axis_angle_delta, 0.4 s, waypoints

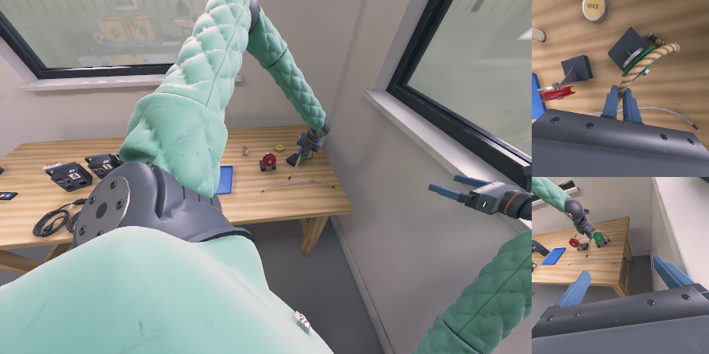R 781 -24 334, 29 86 -42, 94 -34 -5, 110. L 739 511 140, -2 35 -94, 55 -78 -30, 10. Camera 116 65 758, 43 52 -74, 76 -65 -1

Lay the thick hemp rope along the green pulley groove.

right position: 0.0 0.0 0.0; rotation: 0.27 0.51 0.81 0.1
left position: -0.8 0.1 -1.7; rotation: 0.40 -0.91 0.13 9.7; gripper: 0.0
